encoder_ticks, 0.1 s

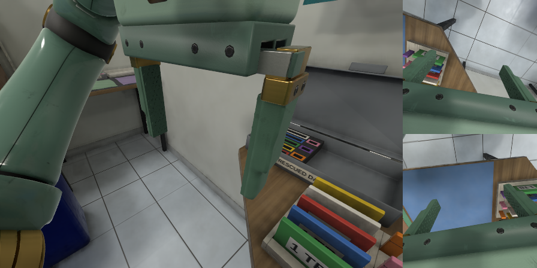R joints 156 41 -68 119 -95 144 -143, 377 -165 231, 0 0 -100, 0 100 0, 110. L joints 154 38 -66 118 -97 145 -141, 383 152 232, 0 0 -100, 0 100 0, 110. Torso joints 38. Base. Head 43 31. Camera 294 62 322, 62 58 -52, 68 -73 0
3822,2516,1276,3406,963,3689,426,110,3800,2480,1294,3387,939,3698,439,110,38,0,0,2048,2537,2406

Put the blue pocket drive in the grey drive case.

3823,2517,1276,3407,963,3689,425,110,3800,2479,1295,3387,939,3698,441,110,38,14,23,2024,2536,2406
